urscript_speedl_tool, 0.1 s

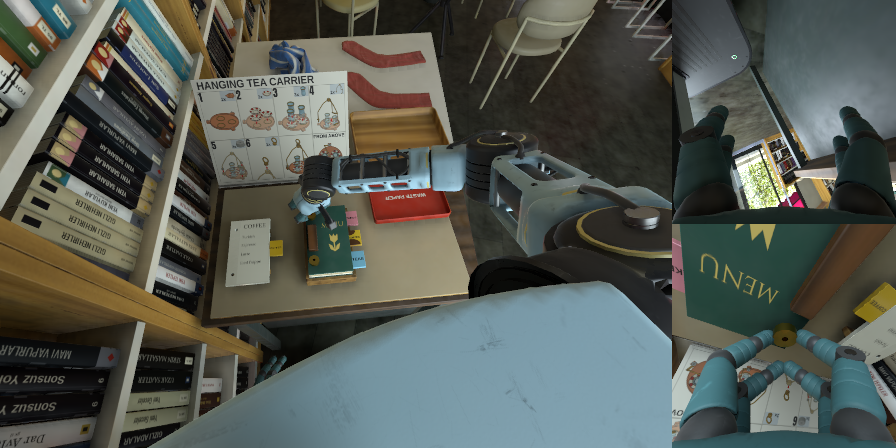R -75 651 419, -20 94 28, -82 0 -57, 19, tips 19 -17 131, 19 19 131, -19 6 127, -19 -6 127. L -137 880 11, 52 66 54, -30 -46 84, 112, tips 19 66 131, 19 -66 131, -19 -66 131, -19 66 131. Base. Head -27 60. Camera 1530, 0 87 50, 100 0 0

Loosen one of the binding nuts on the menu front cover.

speedl(in_tool([0.009, 0.027, -0.001, -0.73, 0.02, -2.01]), a=5) # right
rq_move(246) # right
set_thumb([0.000, 0.000, 0.000]) # right
set_index([0.000, 0.000, 0.000]) # right
set_middle([0.000, 0.000, 0.000]) # right
set_ring([0.000, 0.000, 0.000]) # right
speedl(in_tool([0.000, 0.000, 0.000, 0.00, 0.00, 0.00]), a=5) # left
rq_move(0) # left
set_thumb([0.000, 0.000, 0.000]) # left
set_index([0.000, 0.000, 0.000]) # left
set_middle([0.000, 0.000, 0.000]) # left
set_ring([0.000, 0.000, 0.000]) # left
set_base([0.000, 0.000, 0.00])
set_head([0.00, 0.00])
